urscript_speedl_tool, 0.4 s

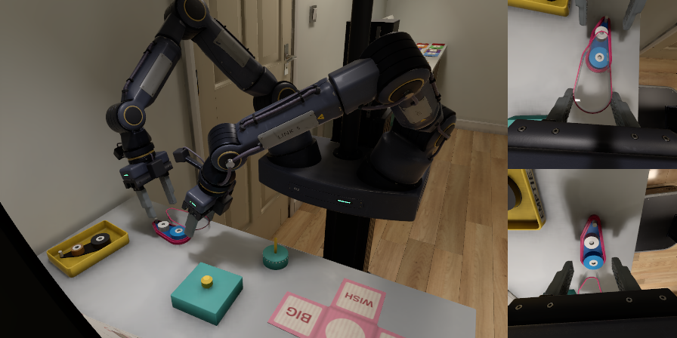R -235 467 727, 26 95 -16, 53 0 85, 58. L -133 465 650, -35 91 23, 53 -1 85, 56. Base. Camera 544, -1 46 89, 100 3 0

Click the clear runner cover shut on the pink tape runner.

speedl(in_tool([0.000, 0.001, -0.001, 0.00, 0.00, 0.00]), a=5) # right
rq_move(120) # right
speedl(in_tool([0.114, 0.024, 0.130, 0.00, -0.01, 0.01]), a=5) # left
rq_move(151) # left
set_base([0.000, 0.000, 0.000])
